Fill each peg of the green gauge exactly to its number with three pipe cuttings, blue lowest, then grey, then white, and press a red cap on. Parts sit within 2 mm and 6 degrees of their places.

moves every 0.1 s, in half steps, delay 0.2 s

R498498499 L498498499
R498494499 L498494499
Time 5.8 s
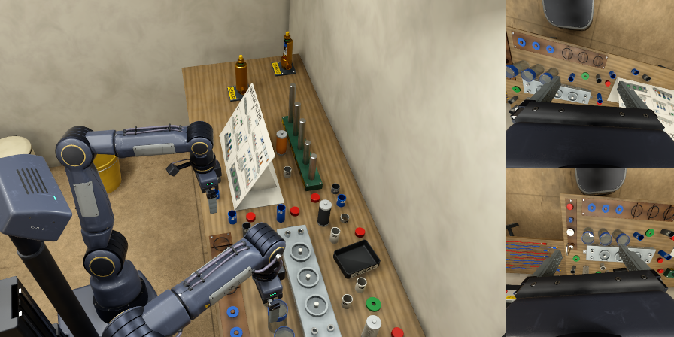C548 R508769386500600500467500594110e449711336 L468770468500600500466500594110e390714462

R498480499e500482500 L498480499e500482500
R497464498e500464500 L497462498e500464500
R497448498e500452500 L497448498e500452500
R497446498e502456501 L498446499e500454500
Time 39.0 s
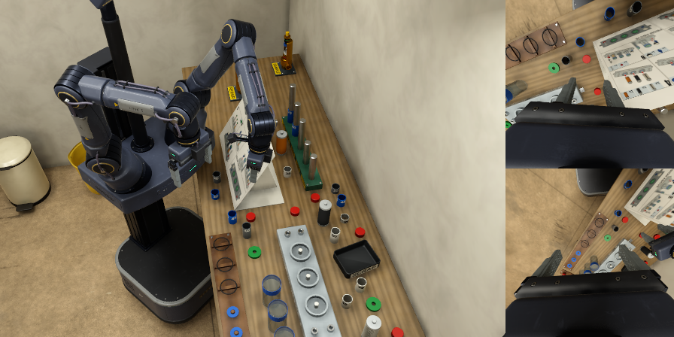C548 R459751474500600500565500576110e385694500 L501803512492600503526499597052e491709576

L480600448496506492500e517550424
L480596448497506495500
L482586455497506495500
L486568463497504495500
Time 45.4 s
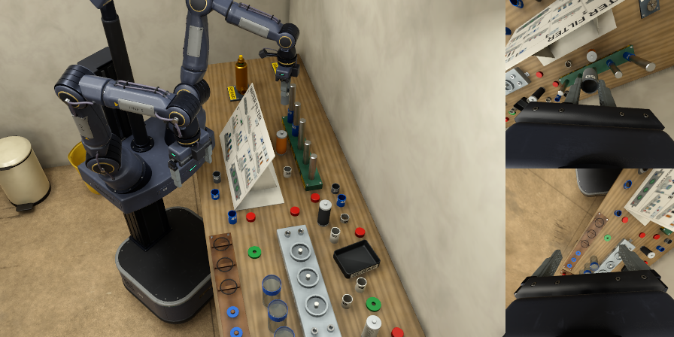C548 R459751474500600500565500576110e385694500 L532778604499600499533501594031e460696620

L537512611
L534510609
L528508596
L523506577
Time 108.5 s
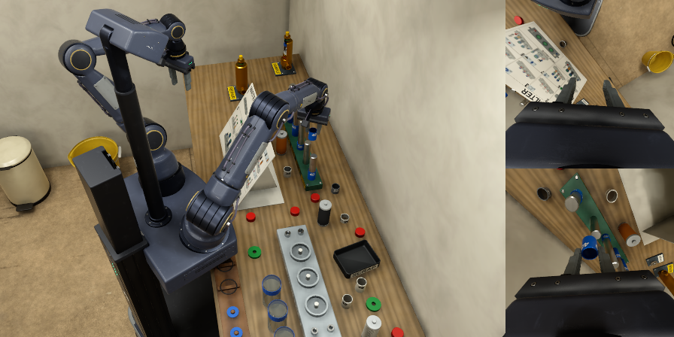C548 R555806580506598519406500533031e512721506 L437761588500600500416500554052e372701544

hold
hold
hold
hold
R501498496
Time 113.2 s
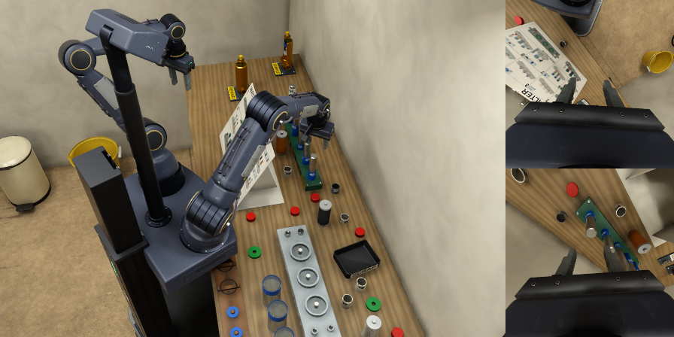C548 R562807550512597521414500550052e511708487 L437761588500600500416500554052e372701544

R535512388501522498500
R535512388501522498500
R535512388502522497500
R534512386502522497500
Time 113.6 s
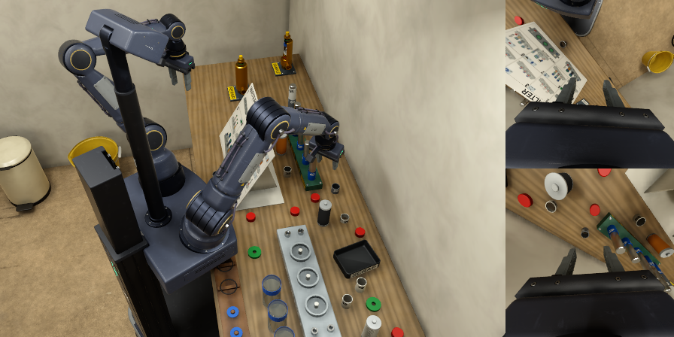C548 R568809530516596521421500561052e512705475 L437761588500600500416500554052e372701544

R534514386502522497500
R534514389501520498500
R534514389501520498500
R534514389502522497500
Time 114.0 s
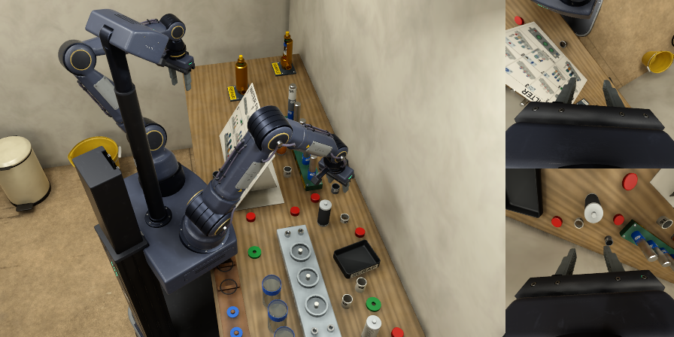C548 R576812505521596520432500574052e513704464 L437761588500600500416500554052e372701545

R534514389502522497500
R533514388502520497500
R535512385502520497500
R533512388500522497500
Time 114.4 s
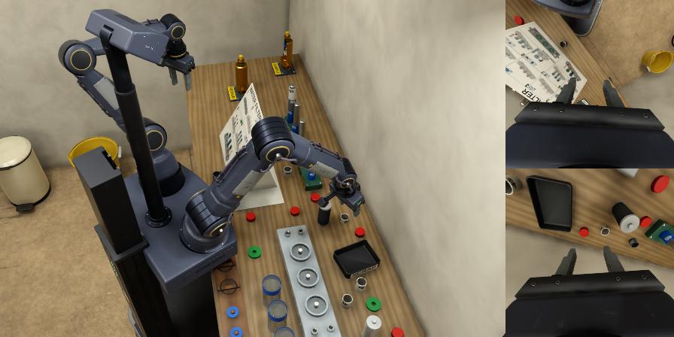C548 R583815482526595518444500583052e515705455 L437761588500600500416500554052e372701545

R534514386500522497500
R533514391501522496500
R535514388502522497500
R534514389502520497500
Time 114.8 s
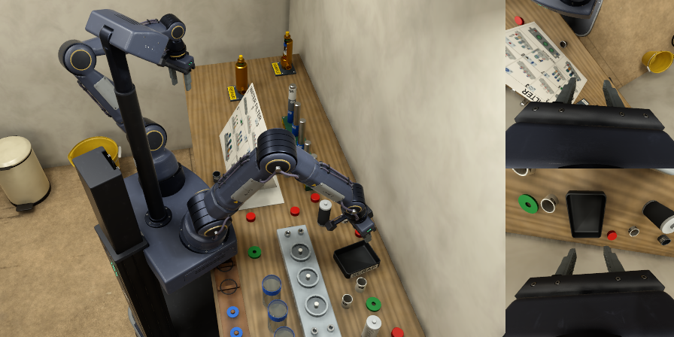C548 R590818459530594514457500591052e518707447 L437761588500600500416500554052e372701545

R534514386500520497500
R534512386501522496500
R533512391501522496500
R533514388501522496500
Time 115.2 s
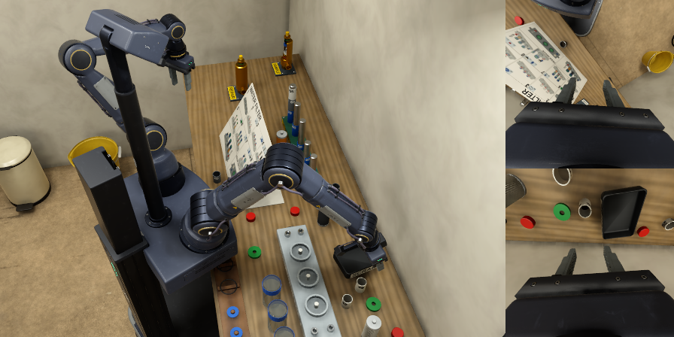C548 R597821439533594511469500595052e522712439 L437761588500600500416500554052e372701545

R533514388500520497500e527536473
R533514388500520497500
R533514391501522496500
R533518388499522494500
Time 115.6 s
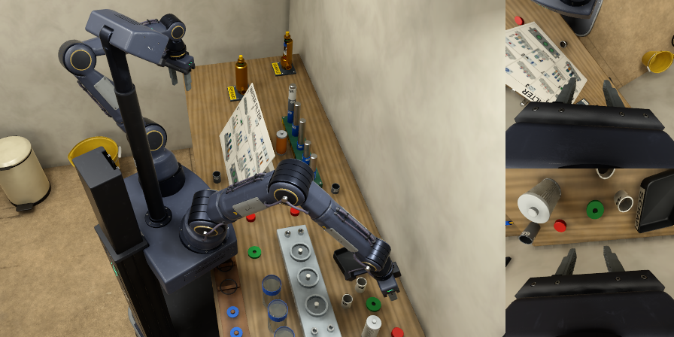C548 R604824416536593507484499599052e527720432 L437761588500600500416500554052e372701545

R533522388499522494500
R532526392500520497500
R526530406500518497500
R519530431500514497500
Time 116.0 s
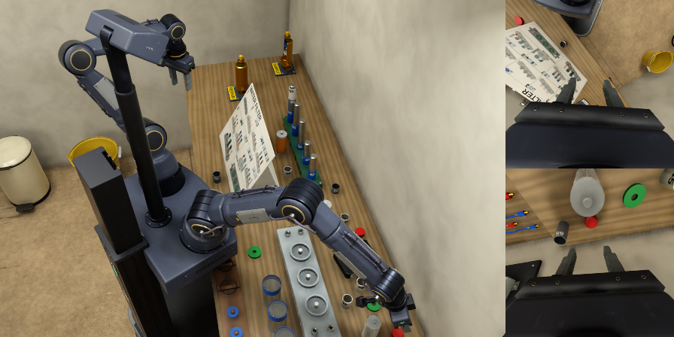C548 R611829393540592501499499600052e533732424 L437761588500600500416500554052e372701545

R510520459
hold
R498496499
hold
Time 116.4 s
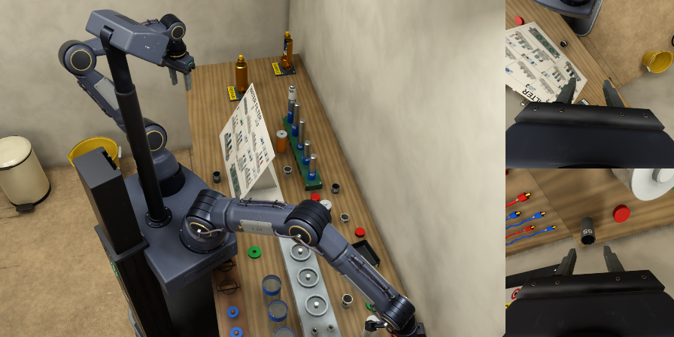C548 R614834381540592498507499600052e536739420 L437761588500600500416500554052e372701545

R499500502
R498522503498502499500
R498544503
R496552502
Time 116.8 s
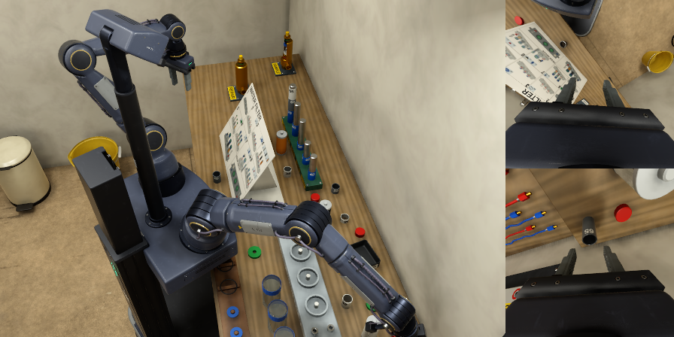C548 R614834381541591498507499600052e536740420 L437761588500600500416500554052e372701545

R497540500498500499500
R497522500
hold
hold
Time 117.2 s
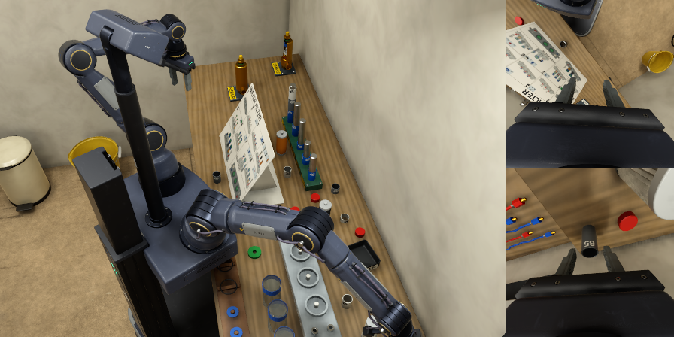C548 R614844381541591497508500600052e538745419 L437761588500600500416500554052e372701545

R499496502500500500460
R499496502500500500460
R499498502500500500460
R497498500
hold
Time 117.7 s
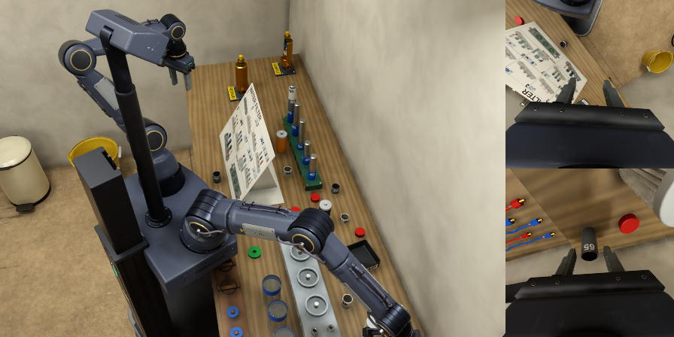C548 R614844381541591496508500600052e538745419 L437761588500600500416500554052e372701545

R497496500500500500460
hold
hold
hold
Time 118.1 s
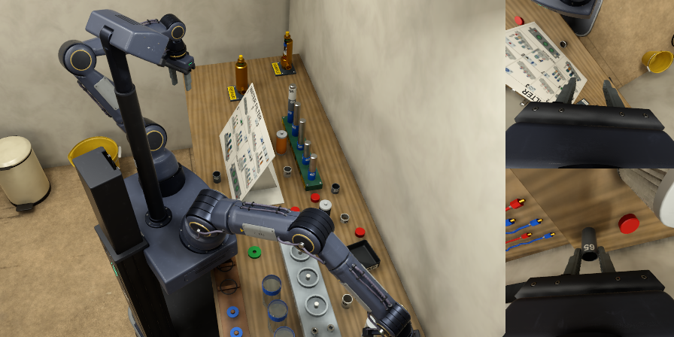C548 R614844381541591496508500600031e538745419 L437761588500600500416500554052e372701545

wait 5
R498498503
R496498505
hold
hold
R499496502
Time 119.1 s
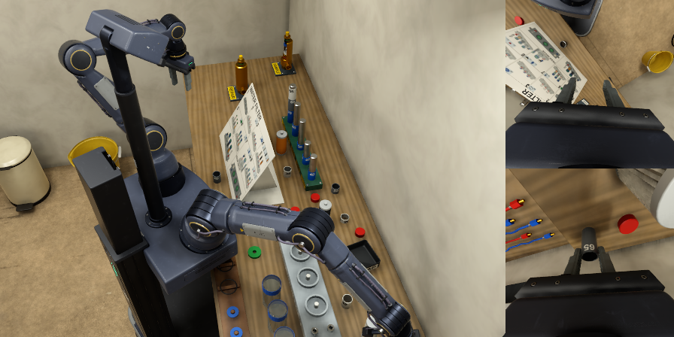C548 R614844382541591496508500600031e538744419 L437761588500600500416500554052e372701545

R499492502
R496470505
R493448515500498500500
R486444540500492500500
R478458567500486500500
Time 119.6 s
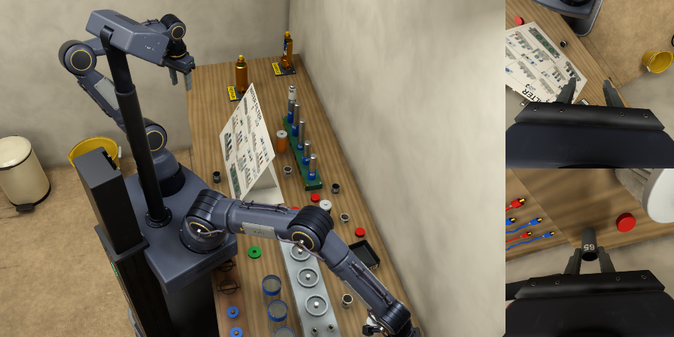C548 R614839383541591497507500600031e536740421 L437761588500600500416500554052e372701545

R474468591500480500500
R468472605500478500500
R465474612500478500500
R465474612502478501500
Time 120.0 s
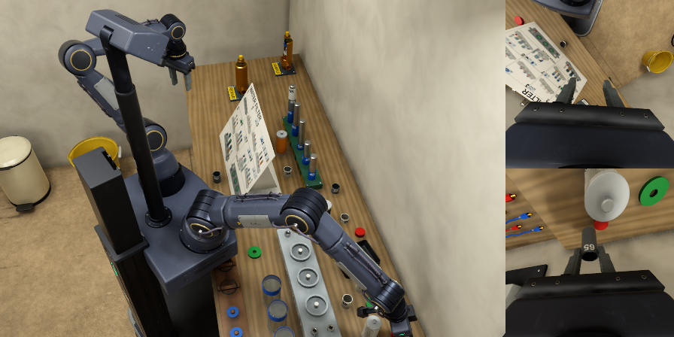C548 R609832400541591501495501600031e531728426 L437761588500600500416500554052e372701545

R466474611502476501500
R466476611500476500500
R466476611500478500500
R466476614502478501500
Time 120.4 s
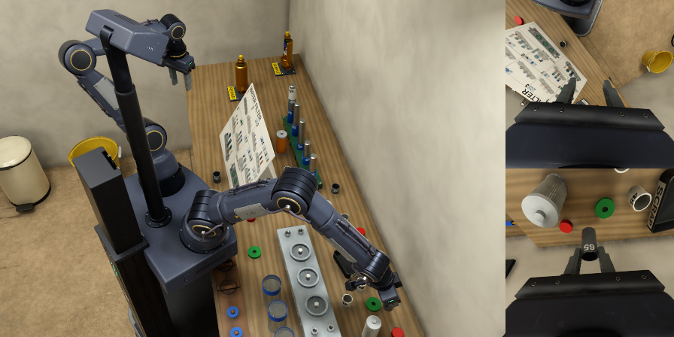C548 R603827422541591508479501598031e526718432 L437761588500600500416500554052e372701545

R466476611502478501500
R465476608500476500500
R465476608500476500500
R466474611500478500500
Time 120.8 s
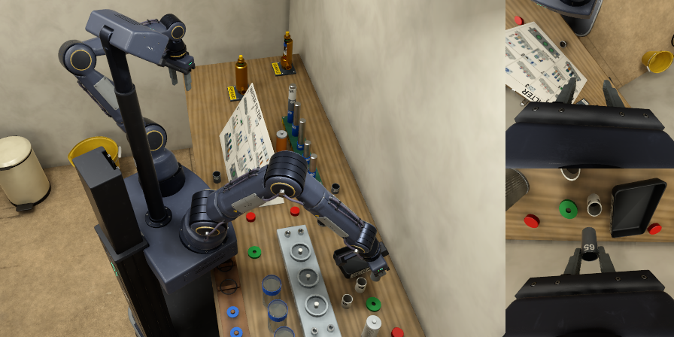C548 R595822448538591515462501592031e521711439 L437761588500600500416500554052e372701545

R466474614500478500500
R465476612500478500500
R464476609502476501500
R464474609502476501500e484484543
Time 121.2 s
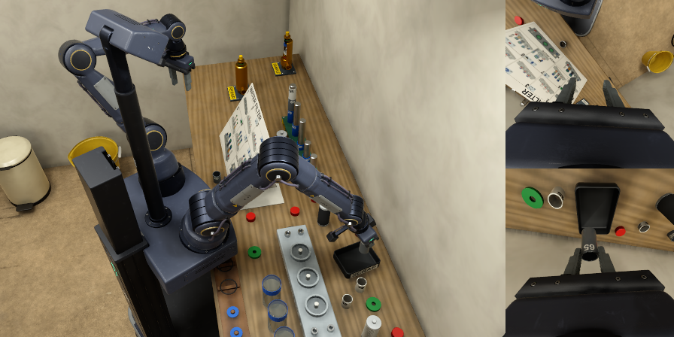C548 R589818468536591520449501586031e517707446 L437761588500600500416500554052e372701545

R466474611500476500500e485486544
R465476612500478500500
R464478609500478500500
R464476609500478500500
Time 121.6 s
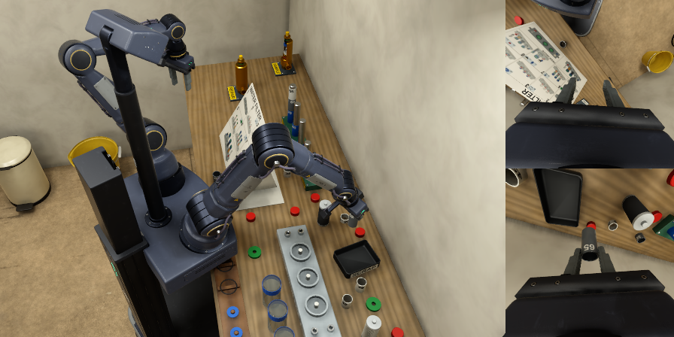C548 R583813491532591526436501577031e513704455 L437761588500600500416500554052e372701545

R465476608500478500500
R465476608502478501500
R465476608502476501500
R464476609500476500500
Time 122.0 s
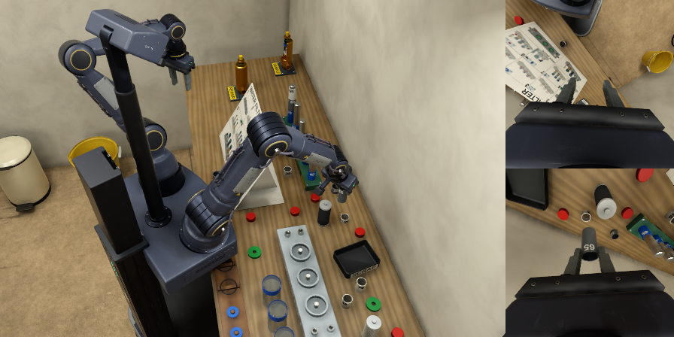C548 R576809513527591530425500566031e512703463 L437761588500600500416500554052e372701545

R464476607500478500500
R464474609501478498500
R464474609501476498500
R464476609500476500500
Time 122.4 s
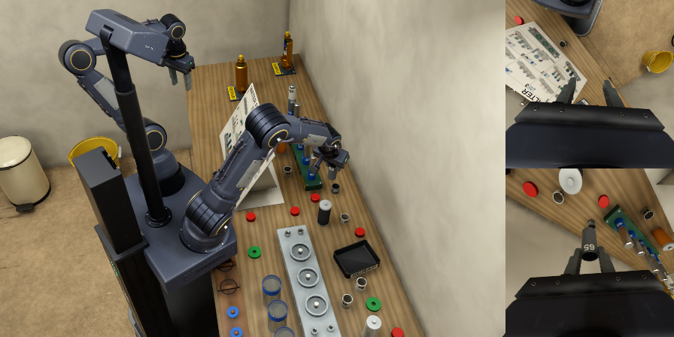C548 R569804536522592534415500553031e511704472 L437761588500600500416500554052e372701545

R464478607502478501500
R464476607502478501500
R464476607501478498500
R465476608501476498500
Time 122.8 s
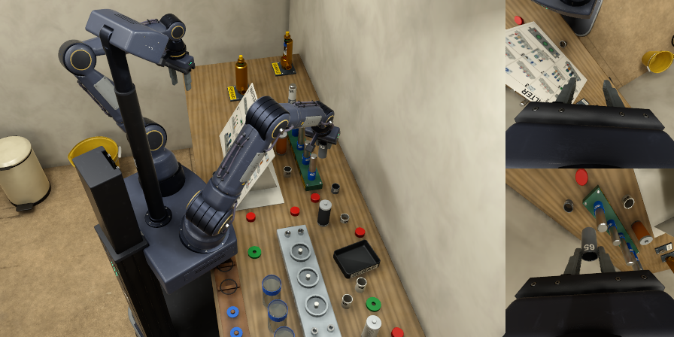C548 R562800559515592537408500538031e512707483 L437761588500600500416500554052e372701544

R465478608500476500500
R465480608502478501500e498538570
R464482607502478501500
R464482607501478498500
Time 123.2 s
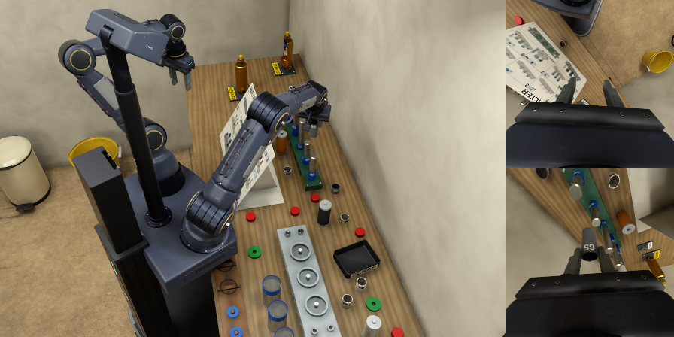C548 R555795581509592539403500523031e512713496 L437761588500600500416500554052e372701544

R469484593501480498500
R476488573501484498500
R487492538
hold
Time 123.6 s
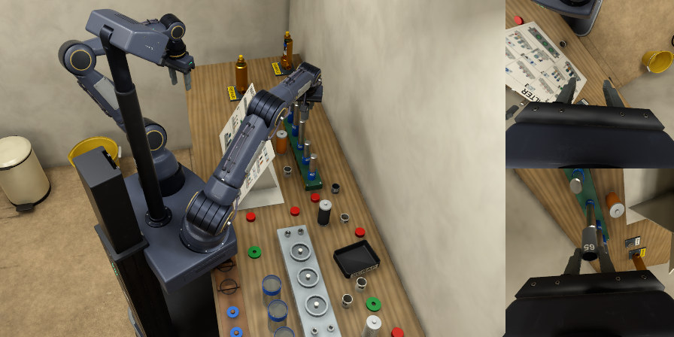C548 R549793600504592540400500509031e511723509 L437761588500600500416500554052e372701544

R500498497502500501500
hold
R499500494
R502506488
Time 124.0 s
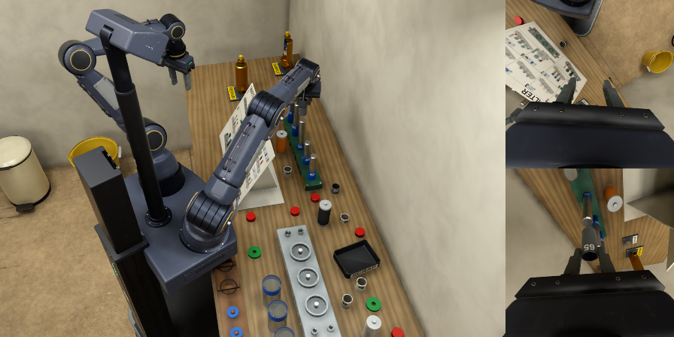C548 R548792602503591540400500508031e511724510 L437761588500600500416500554052e372701544

R501514483
R501520483
R500520490
R499522494
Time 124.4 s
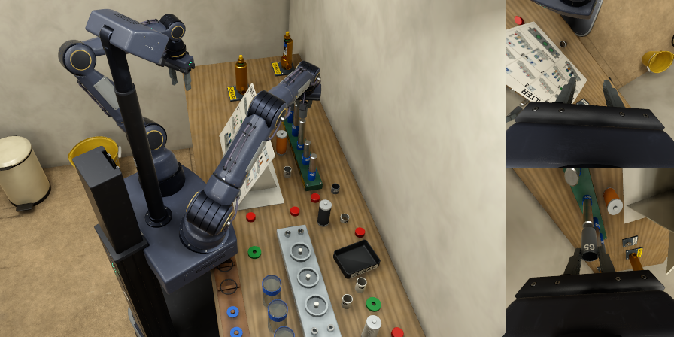C548 R548795600503591540400500508031e512723509 L437761588500600500416500554052e372701544

R498528496
R498544496
R500558497
R500568497
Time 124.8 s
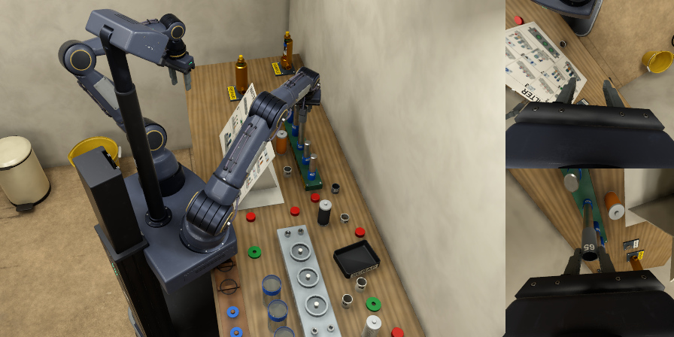C548 R548801600503591540400500508031e513725509 L437761588500600500416500554052e372701544

R500566497
R500564497
R500564497
R500564497
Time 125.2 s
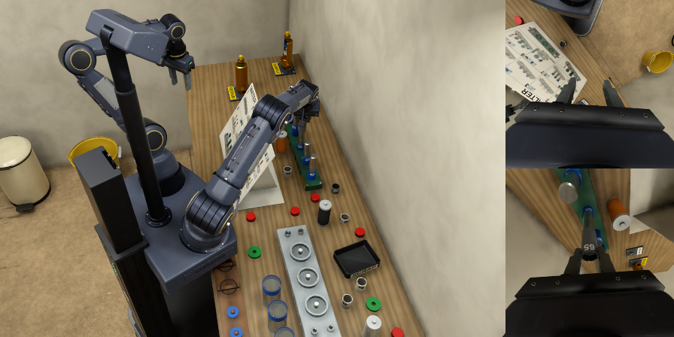C548 R549816600503591540400500508031e515730512 L437761588500600500416500554052e372701544

R500562497
R498548496
R500526497502500501521
R500510497
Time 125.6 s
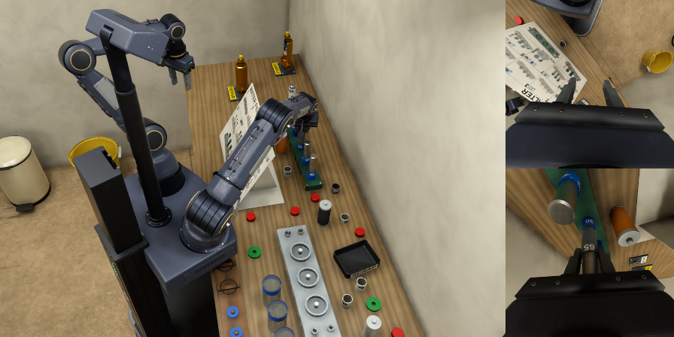C548 R549828600503591540400500508031e517735514 L437761588500600500416500554052e372701544

R500502497500500500500
hold
hold
hold
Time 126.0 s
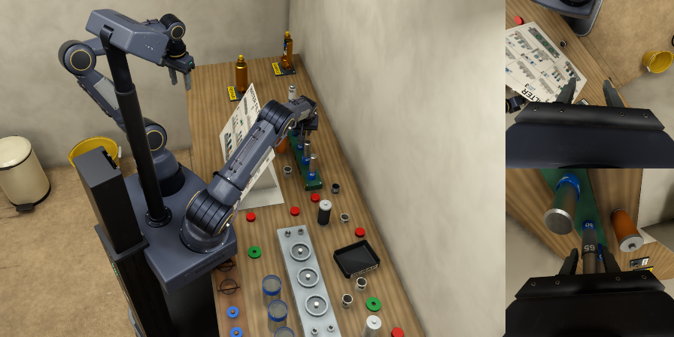C548 R548830600503591541400499508052e518736515 L437761588500600500416500554052e372701544

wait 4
R499498494
hold
hold
hold
R500468497
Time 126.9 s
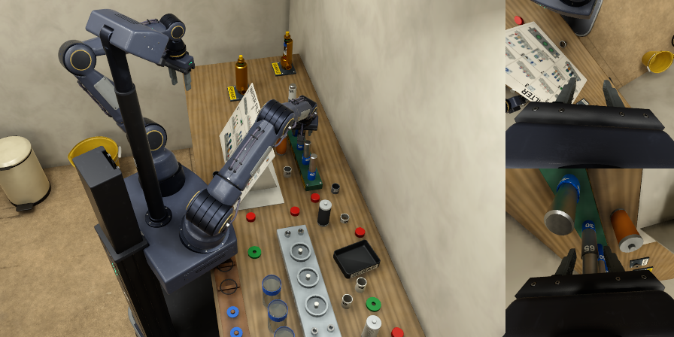C548 R548830599503591541400499508052e518736514 L437761588500600500416500554052e372701544

R500436497501500498500
R500402497
R498392496
R499382494
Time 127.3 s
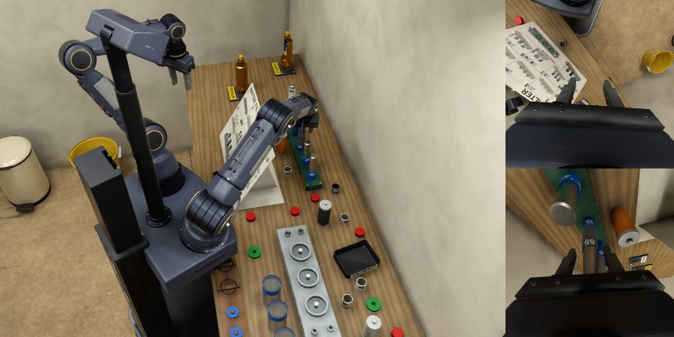C548 R549822599503591541400500508052e516731512 L437761588500600500416500554052e372701544

R497388485497502500500
R492412458494510501500
R489438430494518501500 L504500495500500500504
R485456404492526501500 L524504489503502500500
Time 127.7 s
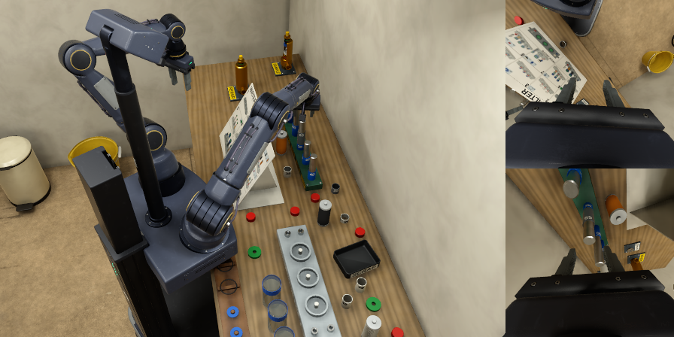C548 R548799598504591540400500509052e512721506 L437761588500600500416500554052e372701544

R483464389490530503500 L550510479504504498500
R482470384489530504500 L578516470508506496500
R482470381489530504500e453442430 L595520463508506493500
R480470380489532504500 L605522458508508493500
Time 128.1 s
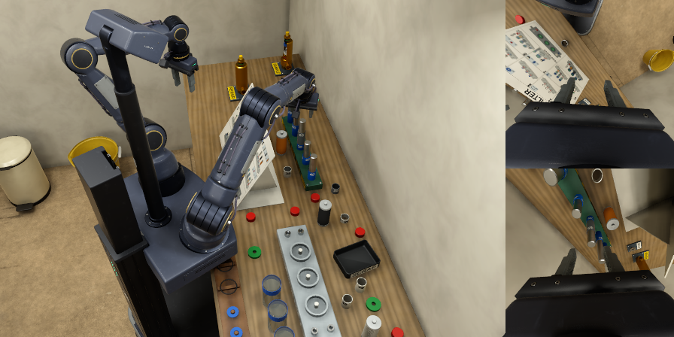C548 R545790579509594534404500527052e504707492 L444762586501600502417500556056e375699549

R480470384489530504500 L604522460508508493500
R481470383489530504500 L606522459509508492500
R481470383491530505500 L605520458509506492500
R479468381491532505500 L603522457509506492500
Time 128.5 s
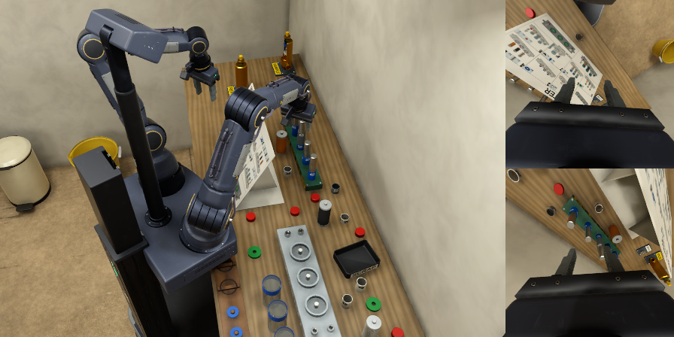C548 R541784555513596525411500547052e495697476 L465767578505600507420499560056e388697560

R479468381489532507500 L603522454509508492500
R480470384491530508500 L598522447509508492500
R478470383491530508500 L597522442507508491500
R480470384491530508500 L591522437507508491500
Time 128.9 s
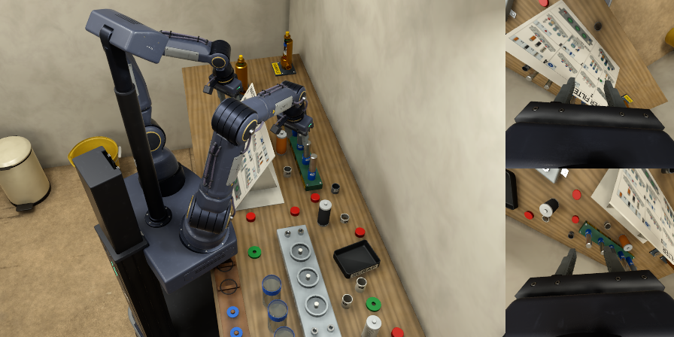C548 R537777528513598515426500567052e489693457 L489773568511598514424499564056e407696569

R477468385491532508500 L589522433509508492500
R478468386491532508500 L584520429509508492500
R478468386493530509500 L580522425507508491500
R477468385493530509500 L577522423507506491500
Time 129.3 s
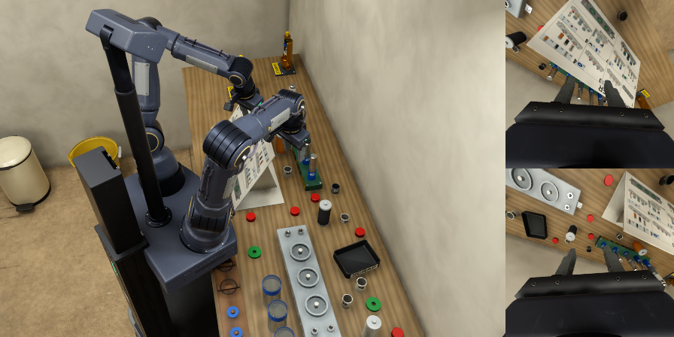C548 R533772508511599509440499580052e486696436 L505777556516597519427499568056e427698570

R475468383493532509500 L575522419507506491500
R477468385494532511500 L575522419506508492500
R478468393495530509500e477548416 L571522421506508492500
R480472410497524508500 L564532429506508492500
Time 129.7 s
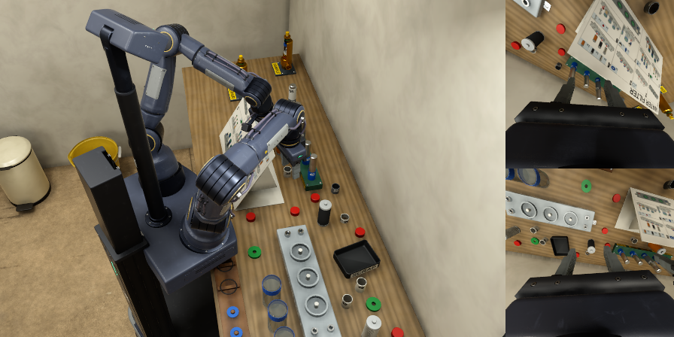C548 R528766485505600503458500591052e482704415 L521781540523595523430500571056e445702563

R483478431495518506500 L555544437506506492500e570534456
R490486458496512505500 L545568449505504494500
L537584460502504494500
L524584473501504496500
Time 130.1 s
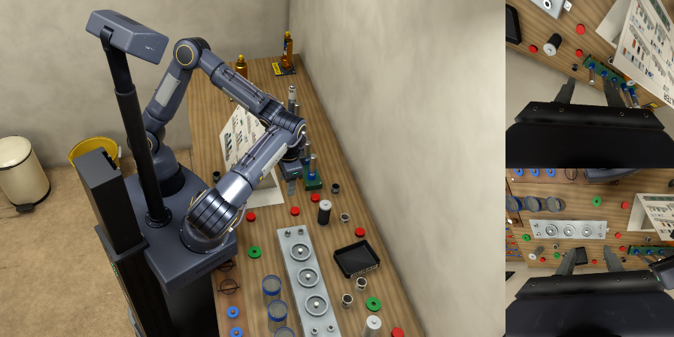C548 R525761468500600501473499596052e479711405 L534789526528593526433499574056e460709553

R496498502 L515572481
L505540491
L500514497501500498500
hold
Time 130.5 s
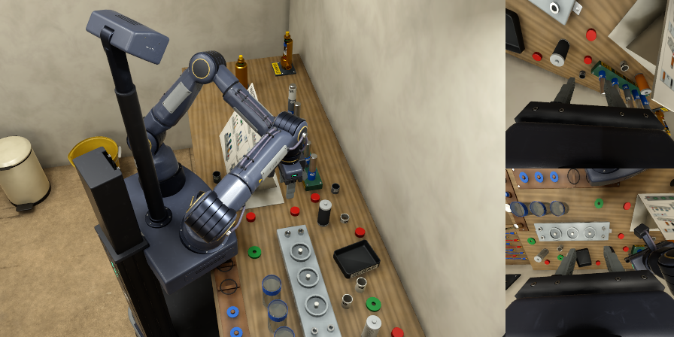C548 R525761467500600500474500597052e478711405 L539806520530592526435500576056e468715548

R497498500
hold
hold
R496498502 L496498502
L495498503
